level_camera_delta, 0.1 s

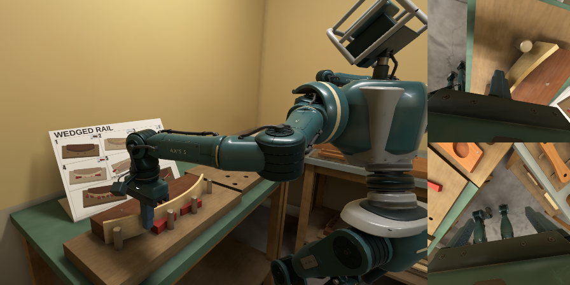R 511 186 1117, 0 100 0, 94 0 34, 110. L -159 354 515, -1 100 0, -81 -1 59, 0. Base. Camera 437, 1 26 97, 100 -2 0

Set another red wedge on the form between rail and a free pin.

R500500500 L514465519500516500500 B500500500
